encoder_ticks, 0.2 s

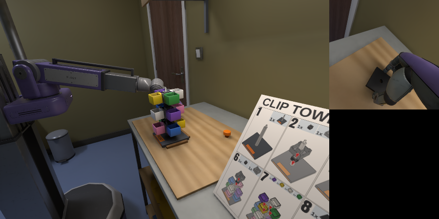R joints 23 77 136 25 -48 -42, 710 -195 23, -1 2 -100, 99 14 -1, 32, tips 15 10 122, 15 79 123, 6 34 79, -8 29 72, -17 31 64. Torso joints 702. Base. Camera 342 -1020 395, 33 88 -34, 92 -38 -10
2304,2926,136,2337,1500,1565,32,15,10,122,15,79,123,6,34,79,-8,29,72,-17,31,64,702,0,0,2048

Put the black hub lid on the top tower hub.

2307,2942,132,2336,1486,1569,17,15,11,122,15,74,123,6,34,79,-9,29,70,-17,31,65,702,0,0,2048
